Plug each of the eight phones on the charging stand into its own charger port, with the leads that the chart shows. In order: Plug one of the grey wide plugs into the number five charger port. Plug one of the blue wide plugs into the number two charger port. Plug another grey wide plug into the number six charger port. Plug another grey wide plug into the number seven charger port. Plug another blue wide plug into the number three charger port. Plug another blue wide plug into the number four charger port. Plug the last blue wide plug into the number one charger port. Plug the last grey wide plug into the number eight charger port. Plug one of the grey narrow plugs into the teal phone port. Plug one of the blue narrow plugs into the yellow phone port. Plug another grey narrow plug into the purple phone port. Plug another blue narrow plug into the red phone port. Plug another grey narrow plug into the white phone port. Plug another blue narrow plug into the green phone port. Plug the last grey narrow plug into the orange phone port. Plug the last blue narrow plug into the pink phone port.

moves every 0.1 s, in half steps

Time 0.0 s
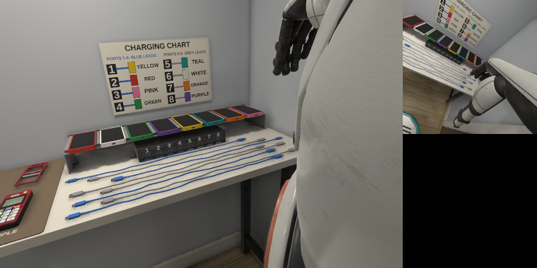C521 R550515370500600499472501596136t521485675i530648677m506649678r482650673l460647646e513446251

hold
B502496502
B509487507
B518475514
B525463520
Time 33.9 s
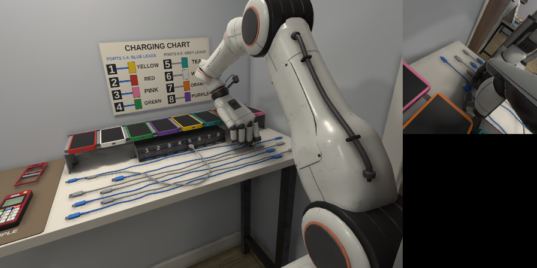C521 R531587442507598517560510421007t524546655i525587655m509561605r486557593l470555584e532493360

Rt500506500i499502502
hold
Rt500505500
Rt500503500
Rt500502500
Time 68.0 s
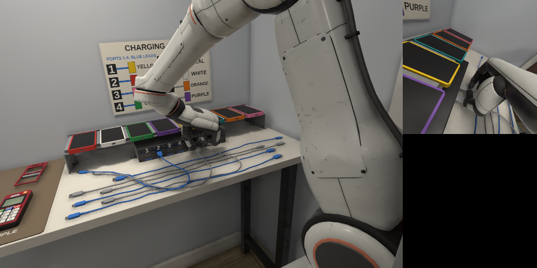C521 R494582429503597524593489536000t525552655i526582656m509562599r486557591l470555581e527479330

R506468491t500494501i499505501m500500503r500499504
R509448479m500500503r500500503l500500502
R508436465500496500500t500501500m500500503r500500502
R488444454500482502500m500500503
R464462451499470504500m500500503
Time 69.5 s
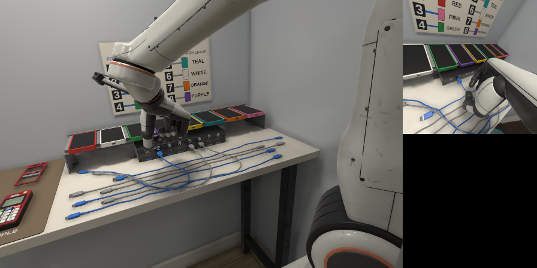C521 R460567400477597511539499592003t525549655i525585657m509561605r486557594l470555585e548473307

R442498465494462507500
R440498466494460507500
R442498466495460505500
R440498466495460505500
R438502466495462505500
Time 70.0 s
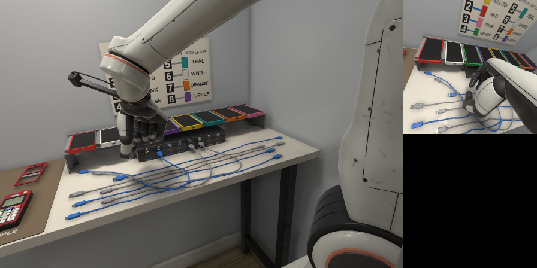C521 R443567390473596497503504600003t525549655i525585657m509561605r486557594l470555585e549473307

R438506466495462505500
R436514465495462505500
R432522466493462505500
R429534468493464505500
R433542471495470505500
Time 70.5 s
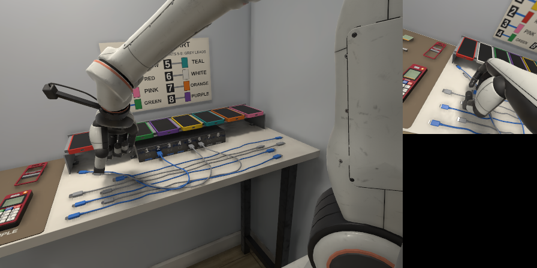C521 R424574379475595483469509595003t525549655i525585657m509561605r486557594l470555585e541474312

R450540476497478505500
R465534484497486503500
R483516494497494503500
hold
hold
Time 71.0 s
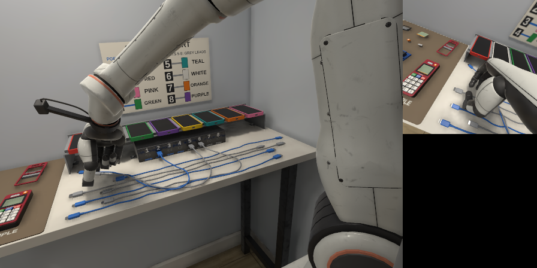C521 R418580376476595479460510591003t525549655i525585657m509561605r486557594l470555585e534475315

hold
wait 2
R504500501
hold
R504498501
hold
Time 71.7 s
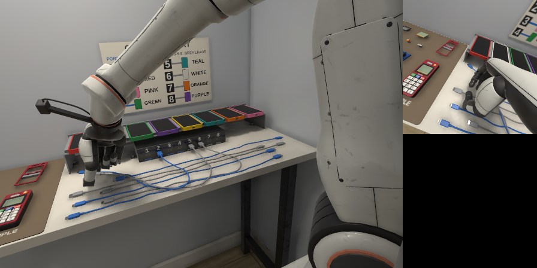C521 R418580376475594479461510591003t525549655i525585657m509561605r486557594l470555585e534475315

hold
hold
R497524495500498500500
R494546490500496500500
R494544490
R495528493
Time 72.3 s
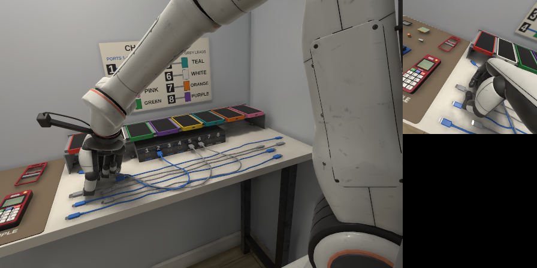C521 R417586375476595478459511591003t525549655i525585657m509561605r486557594l470555585e530476317

R499512496
hold
Rt500505500i500497502
hold
hold
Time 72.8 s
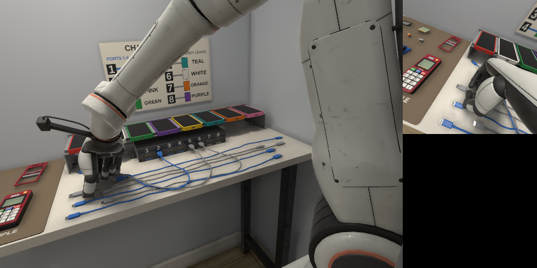C521 R416588375475594479459509591000t525553655i526581655m509561605r486557594l470555585e530476317

Rt500503500i500497501
Rt500503500i500497501
Rt499503500i500497501
Rt499503500i500497501
Rt499503500i500497501
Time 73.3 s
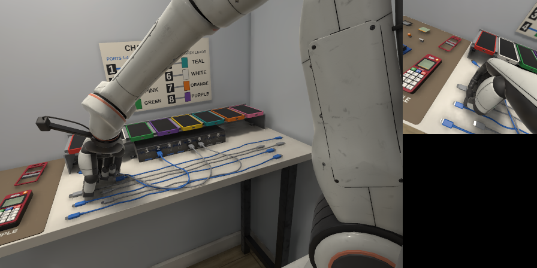C521 R416588375475594479459510591000t525557654i527576656m509561605r486557594l470555585e530476317

Rt500503500i500497501
Rt500504500i500501501
Rt500503498i500497499m500501499r500500498l501500499
R502510498m500501497r500500497l501500498
R502506498t500503498m500500497r500501497l500501497
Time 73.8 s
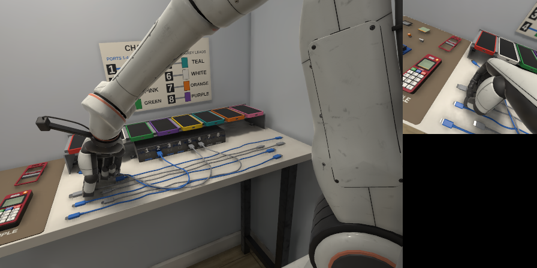C521 R416588375475594479459510591000t525557654i526575656m509562603r486557592l470555583e530476317

R502498498m500500497r500501497
R502490498t501505498i501496499l500501498
R502482498m500500498r500500498
R502474498t500504498
R502470498t500505498m500500497r500500498l501500498
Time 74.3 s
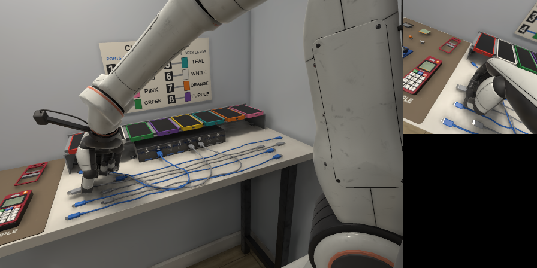C521 R416584374475594478459510591000t525557655i527575656m509562600r486558589l470557580e531475316

R502474500500498500500t500506497m500500496r500501497l500500497
R502486500i500495497m500500496r500501496l500501497
Rt501507497i501494497m500501496l500501497
Rt501508496m500501497r499501497
Ri501493496m500501497r499501497l500501498
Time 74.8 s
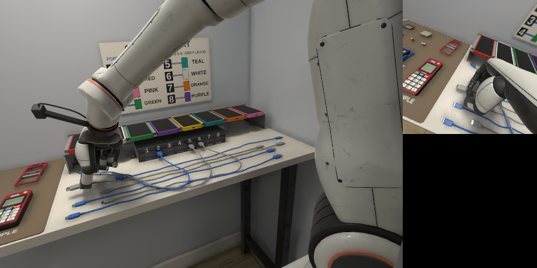C521 R416582375476595478458510590000t525557655i527575657m509563594r486559584l469558576e532475316

R506496499500508500500t501509496i501492496m500500497l500501498
R512494501498524498500t501510495m500500497r500501497l500501498
R514490501498534498500i502491495r500502497l501501498
R514488501498538498500t501511494r500501498l501500499
R514490501498536498500i502490494
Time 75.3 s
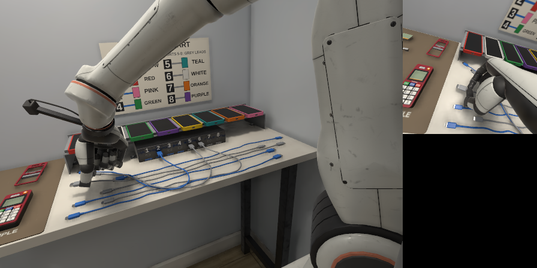C521 R419580375472595483483512598000t525557655i527575657m509563590r486561580l469559573e533475314

R516492502499538496500t501512494i502489494m500500501r500500501
R516492500499538496500t501513493l501499501
R516492500498536498500t502513493i503488493m500500502r500500502
R516492502497536497500t502514492l500499501
R518494504497536497500t501515492i501486492l500500501
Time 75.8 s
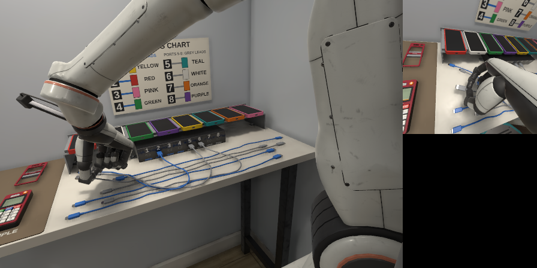C521 R422578376469595492518514597000t524558655i531575657m509563592r486560582l469558574e531475313

R520494502497536497500i499486491
R522492503497536497500t503515492i500485491
R522494503497536497500t504516491i502484490r500500499
R523494505497536497500
R525494506495538497500t505517490m500500499l501500499
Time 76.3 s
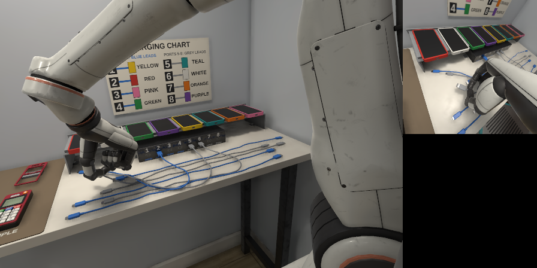C521 R428576378469595500550516585000t523558655i528575657m509563592r486560582l469558575e528476314

R529492509494538499500t505518490i503483489r499500499
R534494512496536499500
R542494514496536499500t505519489i503482488m500500499r500501498l500501499
R555496520497536497500
R573498531497532497500t505520489i504481488m500501498
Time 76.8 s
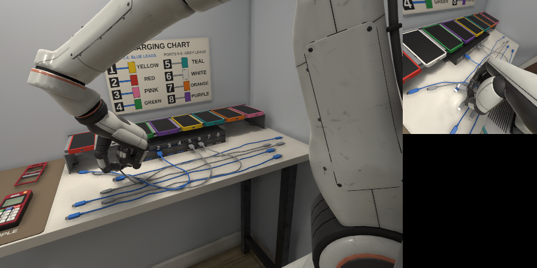C521 R439575382471595507575518563000t522558655i527575657m510563591r486561580l469559573e527476315

R586500538498524500500
R595502542498516500500t505518490i503482489r499501499l500500499
R597502542498512500500t506519489i504481488
R597504542500512498500t506520488i504480487
R597504542500512498500
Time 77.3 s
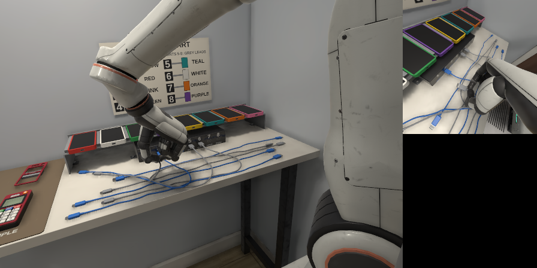C521 R465576394471595510583520551000t522558655i526575658m510564589r485562579l468559572e539474313

R599502545500510498500t506520488
R599502545500510498500
R597502544500512498500
R595504542500512498500
R597504542501512496500
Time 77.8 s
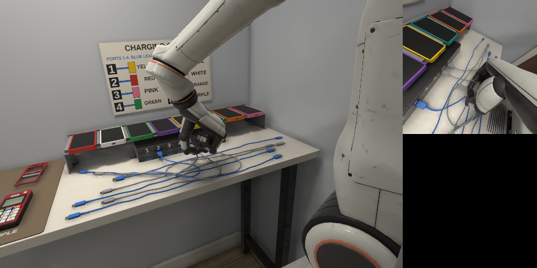C521 R491577406472595512588521543000t522558655i526575658m510564589r485562579l468559572e547473308

R596504548501512496500
R589506553500512498500
R566514562500510498500
R529522570
R501524568503504497500
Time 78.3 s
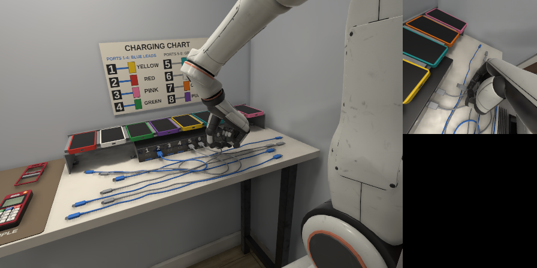C521 R508581422473595512591521536000t522558655i526575658m510564589r485562579l468559572e545473313

R487518550
R485510538
R488502524
R493500515
Rt505519489i504482488m500500499
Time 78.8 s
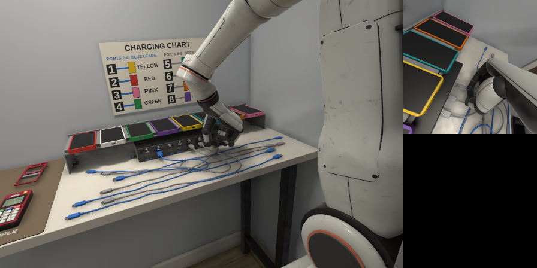C521 R505583430474596514591520535000t522558655i526575658m510564589r485562579l468559572e540475322

Rt505514492i503486491r500500499l501501499
Rt504510495i502490494m500500498r500501498
Rm500500499r500500499
hold
Rm500500501l500499501
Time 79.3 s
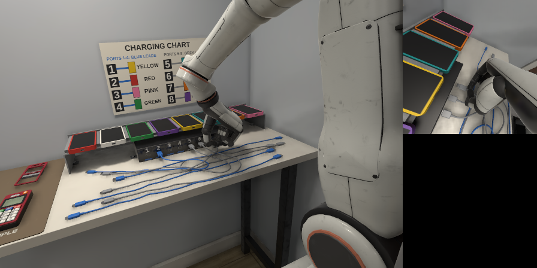C521 R505583430474595514591520535000t522558655i526575658m510564588r486562578l469560571e540475322

hold
hold
hold
hold
hold
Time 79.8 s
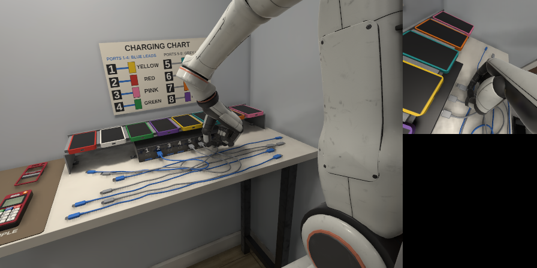C521 R505583430474595514591520535000t522558655i526575658m510564588r485561579l468559572e540475322

hold
hold
hold
hold
hold
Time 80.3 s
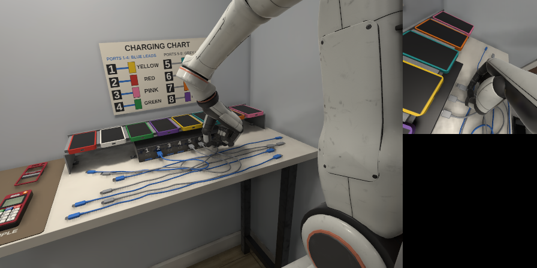C521 R505583430474595514591520535000t522558655i526575658m510564588r485561579l468559572e540475322

hold
hold
hold
hold
hold
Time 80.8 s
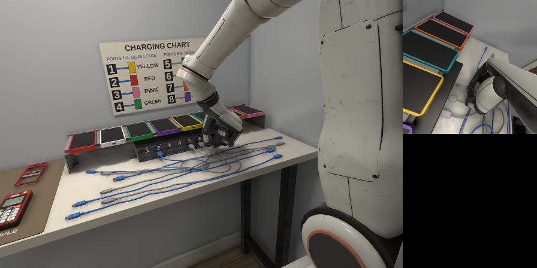C521 R505583430474595514591520535000t522558655i526575658m510564588r485561579l468559572e540475322

R497498503
R494498507500500498500
R494500507
R497498505
R499498504
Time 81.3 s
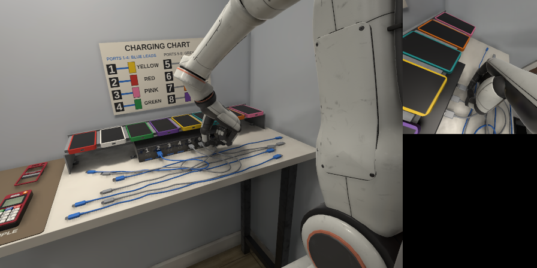C521 R503583431475596514592519535000t522558655i526575658m510564588r485561579l468559572e539475323

R499498504
R499498506t504511494i502489493
R498498508t505513493i503487492
Rt505515492i503486491
Rt505517491i503484490
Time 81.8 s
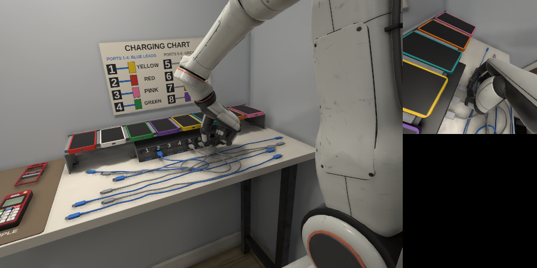C521 R503583432475596514592519535000t523558655i529575658m510564588r485561579l468559572e539475324

Rt504519489i501482488
Rt505520488i502480487
hold
R497498503497500505500
R496498507496500509500
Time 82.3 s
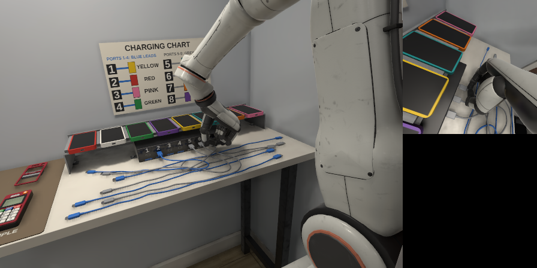C521 R503583432473595513591522534000t521559655i527575658m510564588r485561579l468559572e539475325

R496496509502498498500
R492494508509498486500
R492494510503500495500
R493496513498500508500
R495496515
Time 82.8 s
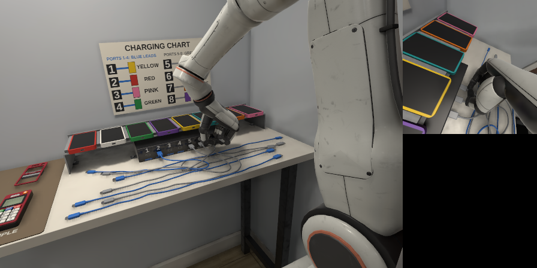C521 R502583433474595514592520535000t521559655i527575658m510564588r485561579l468559572e538476325

R496496509500500500500
hold
R494496509502498498500
hold
hold
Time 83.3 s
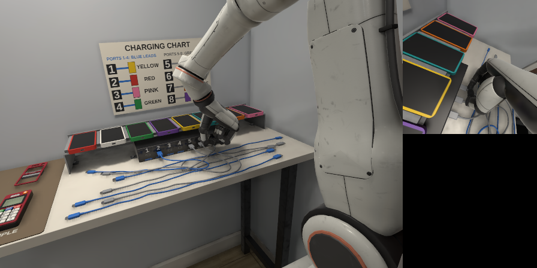C521 R502583433475596514592519535000t521559655i526575658m510564588r485561579l468559572e538476326

R499498504t506518489i504483488m500499502r500500502l501500501
R502498500t505507494i502493493m499498507r500498506l502498505
R502500498t504495499i500505498m499498512r500496511l502497510
R502496498t504490500i499509499m499499513r500498506l501498506
R503482497t503489501i498510501m500500508r500500503
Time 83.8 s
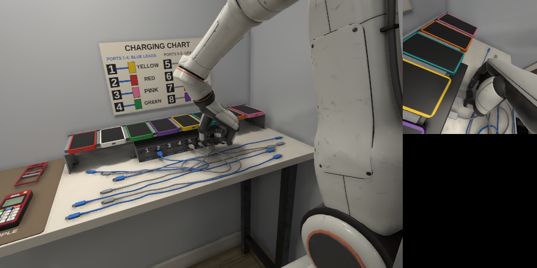C521 R502582433474596514591519536000t525552655i526582656m509561602r486558588l469556580e538476325

R506470491t500494500i499505501r500500503l500500502
R511450480m500500502
R509440469500496500500t500501500r500500503l501500502
R492444461500484498500r500500503l501500502
R472460459500472498500
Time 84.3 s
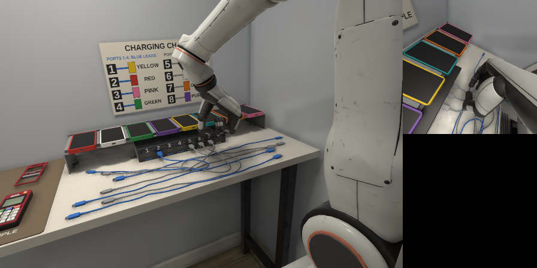C521 R503571427474596514590518540003t525549655i525585657m509561605r486558592l470556583e543474316

R457478464502464498500r500499502l500499502
R452490469502462498500
R451498473502462498500
R452498475504464499500
R454498475504464501500
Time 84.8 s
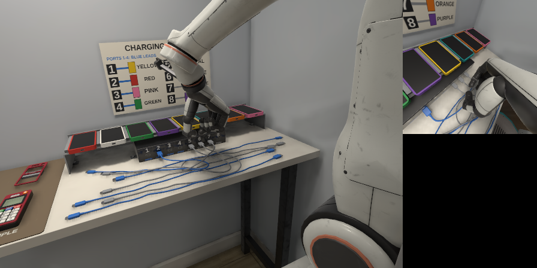C521 R489568418473596507569514571003t525549655i525585657m509561605r486557594l469555585e547473309

R454498475504464501500
R452498475504462501500
R450498475503462503500
R452498475503464503500
R452498475503464503500
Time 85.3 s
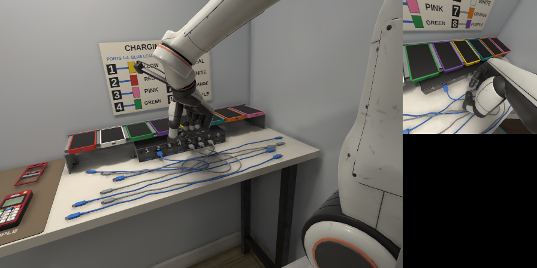C521 R475568411472596500540512591003t525549655i525585657m509561605r486557594l469555585e550473305

R452498475503464503500
R450498475503462503500
R452498475503462503500
R452500475503464505500
R450502475503464505500
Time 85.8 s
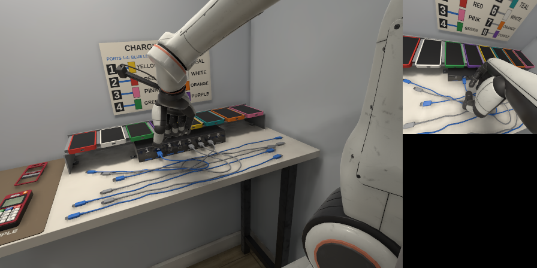C521 R461568404472596493506509599003t525549655i525585657m509561605r486557594l469555585e551473304

R448506474503464505500
R446514474503464505500
R445522473503464505500
R445532473501466506500
R444540475501468506500
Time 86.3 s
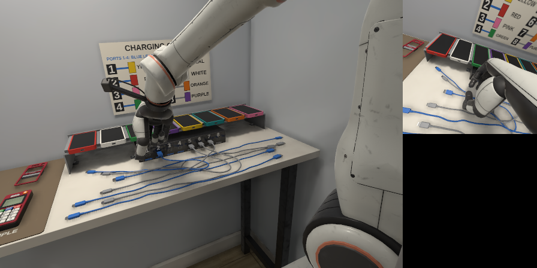C521 R446574396474595486473506596003t525549655i525585657m509561605r486557594l469555585e548473308

R457538482501476504500
R470532487501484504500
R487516493
R498506498
hold
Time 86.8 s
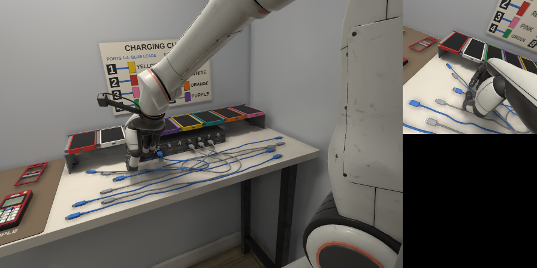C521 R440580393474595484463505593003t525549655i525585657m509561605r486557594l469555585e543473312

hold
R497526497500498502500
R491550494500496500500
R492550492
R493530494
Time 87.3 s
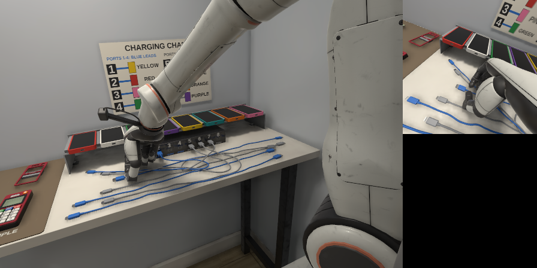C521 R439587393474595484461505592002t525549655i526584655m509561605r486557594l469555585e540474315

R499516496500500502500
Rt500503500i500500502
Rt500504500i500498502
Rt500504500
Rt499504500i499503502
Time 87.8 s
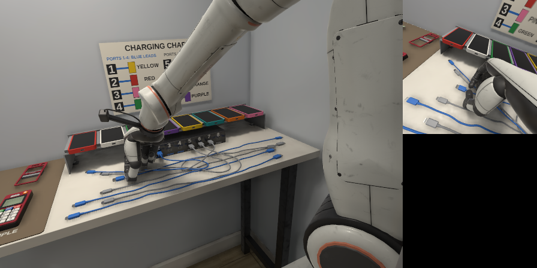C521 R438588393472595485461504592000t525553654i526581655m509561605r486557594l469555585e540474315

Rt499503500
Rt499503500
Rt500503500
Rt500503500
Rt500503500
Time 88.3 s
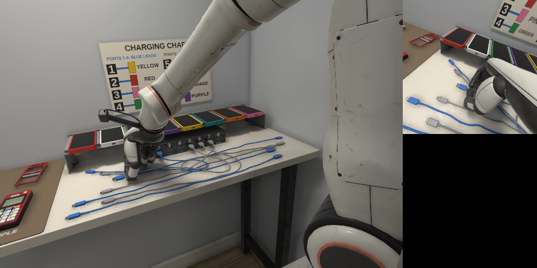C521 R438588393472595485461504592000t525557654i526583654m509562605r486557594l469555585e540474315

Rt500503500
hold
Rt500503501
hold
Rt499503500
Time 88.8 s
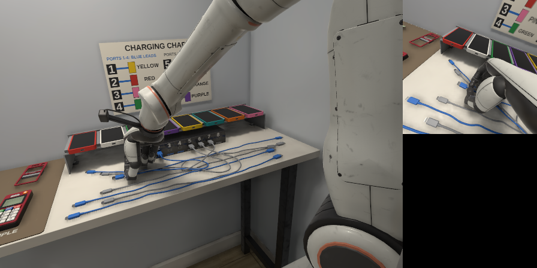C521 R438588393472595485461504592000t525562654i526583654m509562605r486557594l469555585e540474315

Rt500502498i500498501m500500499r500500499l501500499
Rt501508495i501492498m500500496r500500496l501501497
Rt502514491i502486494m500500495r500500496l501501496
R503504495t503516490i503485493m500500495r500500496l501501496
R503498495m500500495r500500496l501501496
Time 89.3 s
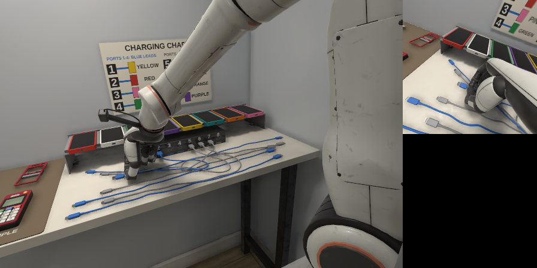C521 R438588392473595484461504592000t525563654i526581654m509562599r486557589l470556580e540474315

R503490495m500500496r500500496
R502482498t502517490i502485493m500500496r500501496l500501497
R502472500t501513492i501488495m500500496r500501496l500501497
R502470500t501510494i501492497m500500496r500501496l500501497
R500478500t501508496i501494498m500500496r500501496l500501497
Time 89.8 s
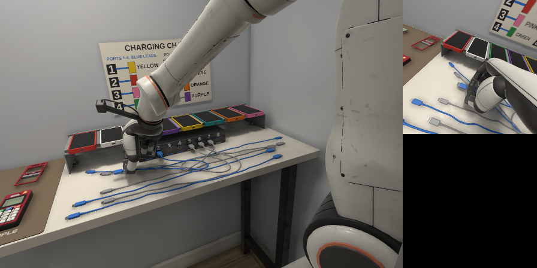C521 R438582392473595484461505592000t525563655i526581655m509562592r486558583l470558575e542474313

Rm500501496r500501496l500501497
Rr499501497l500501498
R502500498t501509495i501493497m500502498r499502498
R503502497
R507514487r500502499
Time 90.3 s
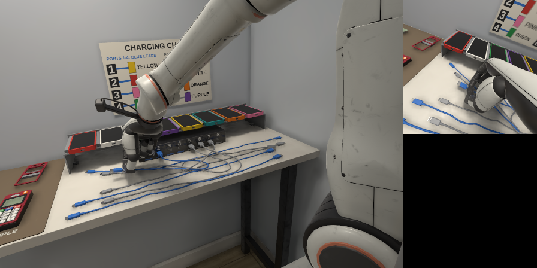C521 R438583392473595484461505592000t525563655i526581655m509564588r486560579l469559572e542474313

R511528478
R510530484
R506526493m500500501
R502514498t501503496i501496498m500499504r500499502l501499502
Rt500493499i500501500m500497510r500497508l501497507
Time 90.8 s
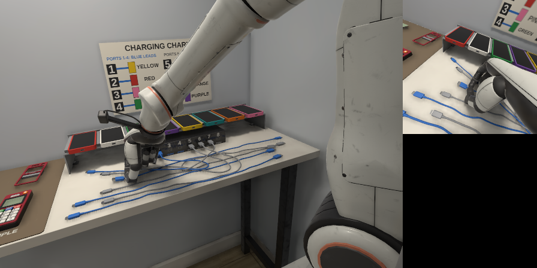C521 R440588389473595484461504592000t525562654i526580655m509563591r486560581l469559573e542473313

Rt499486500i499504501m500499509r500495509l500498508
Rt499485501i499506502m500500506r500498510l501498509
Rt500487502i499506503m500500503
Rt500491502i499505503m500500503r500501505
Ri499505503m500500503l500500501
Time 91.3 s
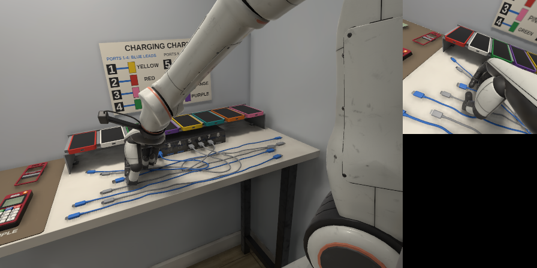C521 R440588389473595484461504592005t525546654i526584656m509562600r486557593l470556584e542474313

R500506500m500500503l500500501
R499510504t499498501i499505502m500500503
R498512510t499503501i499500502m500500503
R498512508t500507500i500497501
Ri500497501
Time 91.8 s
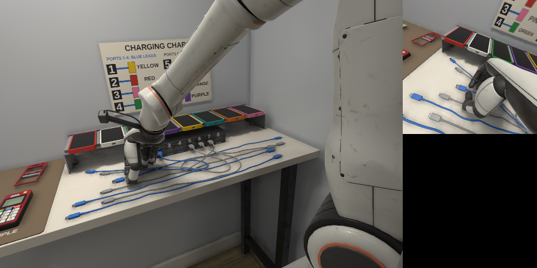C521 R439588391473595484461504592002t525549654i526582656m509562605r486557594l470556585e541474314

Ri500496501
Rt499502500
Rt499502501i500497501
Rt499503501i500497501
Rt499503501i500497501
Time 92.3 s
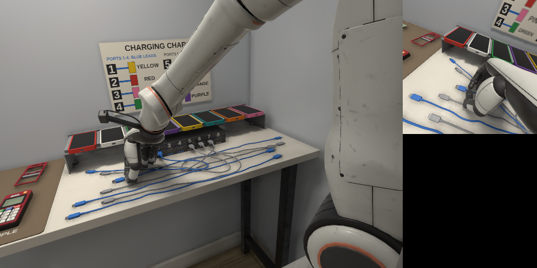C521 R439588391473595484461504592000t525553654i526577656m509562605r486557594l470556585e541474314

Rt499503501i500496501
Rt500503501i501496501
Rt500503501
Rt500503501i501496500
Rt500502499i500497499r500500499
